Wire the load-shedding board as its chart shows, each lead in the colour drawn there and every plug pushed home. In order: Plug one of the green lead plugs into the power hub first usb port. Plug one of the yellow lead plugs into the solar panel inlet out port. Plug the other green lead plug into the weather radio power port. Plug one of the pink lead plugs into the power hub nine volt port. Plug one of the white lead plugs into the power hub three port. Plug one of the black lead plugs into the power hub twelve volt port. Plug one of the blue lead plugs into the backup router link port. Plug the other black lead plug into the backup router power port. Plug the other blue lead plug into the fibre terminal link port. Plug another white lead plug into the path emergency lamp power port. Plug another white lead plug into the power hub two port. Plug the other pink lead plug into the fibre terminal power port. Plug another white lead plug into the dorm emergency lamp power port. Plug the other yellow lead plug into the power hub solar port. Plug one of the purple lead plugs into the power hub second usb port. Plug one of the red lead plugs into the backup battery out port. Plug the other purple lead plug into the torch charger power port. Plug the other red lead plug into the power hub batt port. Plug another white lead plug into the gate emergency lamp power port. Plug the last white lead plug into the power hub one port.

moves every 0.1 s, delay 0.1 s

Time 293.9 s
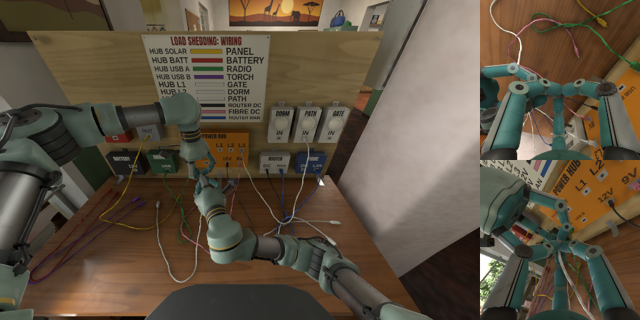C536 R469595351460504592517598503001t500491645i507504644m493504644e556620297 L464596358502600500420501560008t500512632i508500632m488490632e410534312 E500536

R500499502i485491490 Li493500495
Lt500493495i492500494m509507494
hold
hold
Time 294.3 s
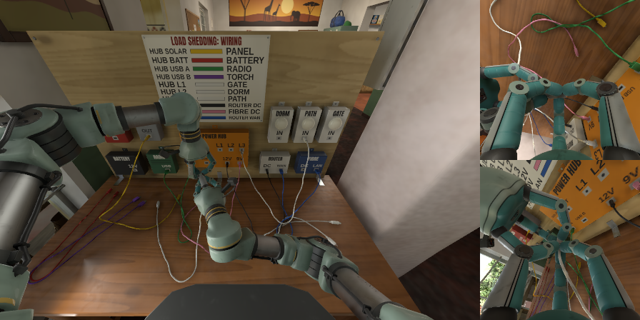C536 R469595352460504592517598503001t500491645i507504644m494504644e556619297 L464596359502600500420501560008t500513633i508500631m487491632e410534312 E500536

Lt500496497i496500497m505503497
Lt500501500i500501500m501500500
Lt500502500i501499500m499499500
Lt500503500i503498500m497498500
R501498500 Lt500503499i504497500m496498500
Lt500506500i510493501m493497500
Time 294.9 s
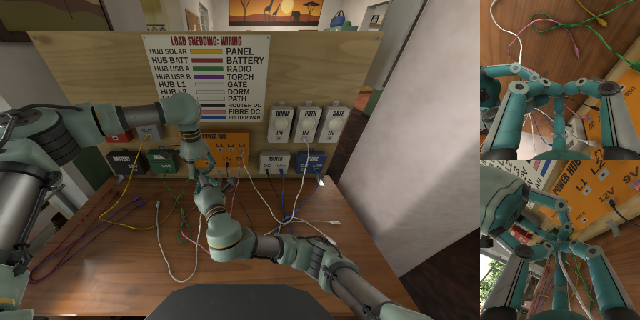C536 R468595352460504592517598503001t500491645i507504644m494504644e556619297 L465596358502600500420502560013t500515633i510499631m485490633e410534312 E500536

Lt500505500i508492501
Li506493501m498500500
Lm501502500
Li501498500
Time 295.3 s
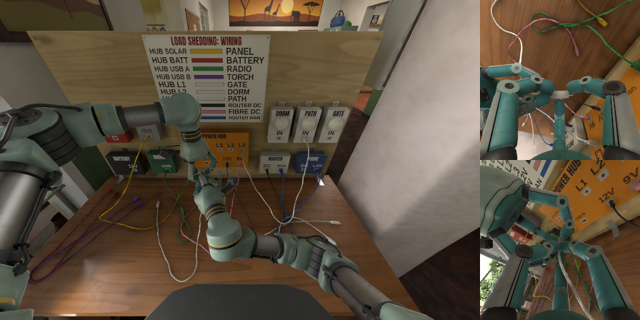C536 R468595352460504592517598503001t500491645i507504644m494505644e556619297 L465596358502600500420502560026t500521633i518491632m480488633e410534312 E500536

hold
Li500499500
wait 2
L498494503
L494489507
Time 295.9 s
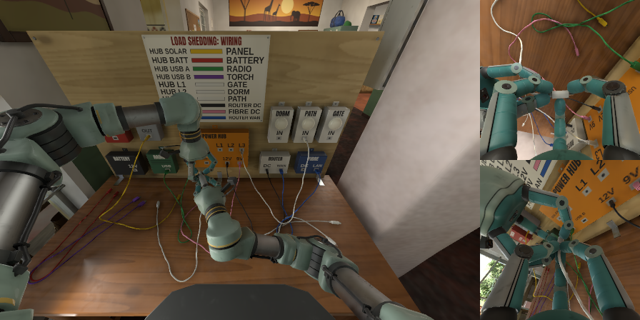C536 R468595352460504592517598503001t500491645i507504644m494505644e556619297 L464595358502600500420502560026t500521633i518490632m482490633e410534312 E500536

L492478509
L492470506500502500500
L491468498500510501500
R502498500 L490474490500519501500
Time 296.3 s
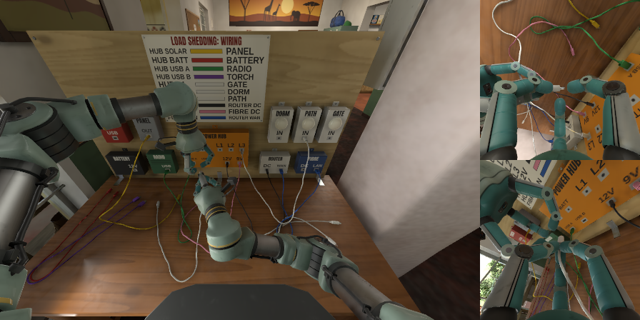C536 R468595352460504592517598503001t500491645i507504644m494505644e556619297 L461587361502600500422502563026t500521633i518490632m482490633e410530311 E500536

R508499507501503500500 L491486485500525501500
R515500516503507500500 L493495484500526501500
R526500529505513501500 L495500486500522501500
R534501539506517501500 L497501489500516501500
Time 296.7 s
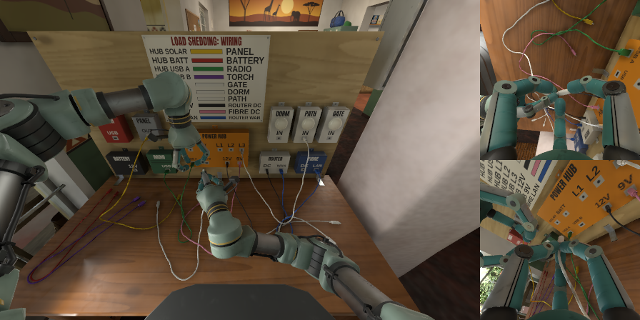C536 R473595358467502594518598504001t500491645i506504644m494505644e558619298 L458584356501600500443501582026t500521633i518490632m482490633e406530309 E500536

R539501545507519502500e505495505 L499500493500509501500
R539502548507519502500 L500500496
R534503547506516501500
R527505545504513501500
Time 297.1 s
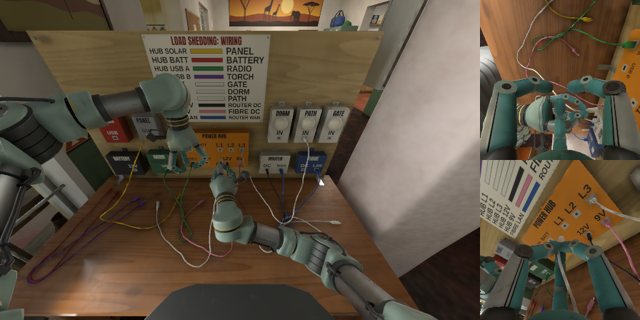C536 R484596372486495599517598508001t500491645i506504644m494505644e559618299 L458584355500600500450500586026t500521633i518490632m482490633e405531309 E500536

R517506539503508501500
R509506530
R503504518
hold
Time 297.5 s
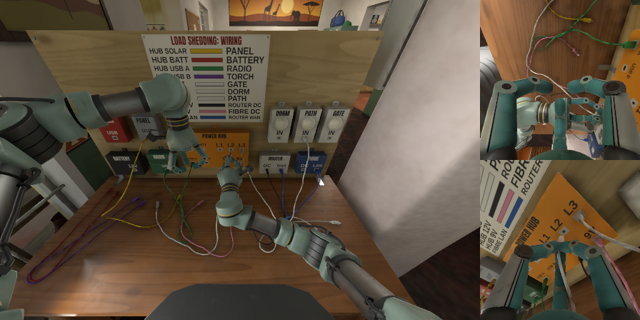C536 R490598386495491599517598509001t500491645i506504644m494504644e558614302 L458585355500600499450500586026t500521633i518490632m482490633e405531309 E500536

hold
R501499499
hold
hold
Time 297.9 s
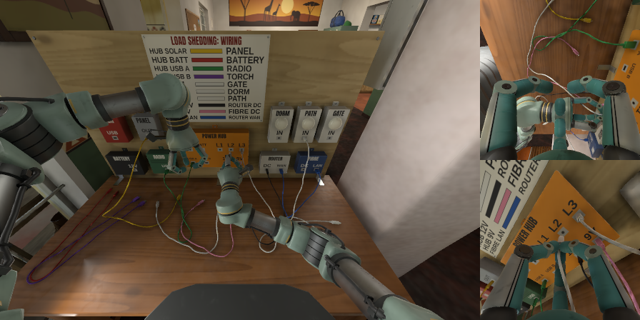C536 R490598386495491599517598509000t500491645i506504644m494504644e558614302 L458584355500600499450500586026t500521633i518490632m482490633e405531309 E500536

hold
R501499505
R501499511500501500500
R501499513
R501499512
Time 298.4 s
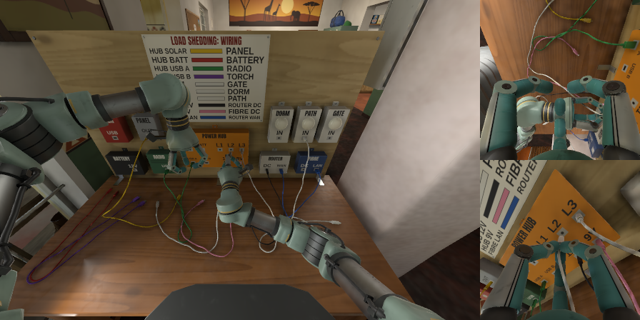C536 R490599389495492600517598509000t500491645i506504644m494504644e557613303 L458584355500600499450500586026t500521633i518490632m482490633e405531309 E500536

R501498509
R501498507
hold
hold
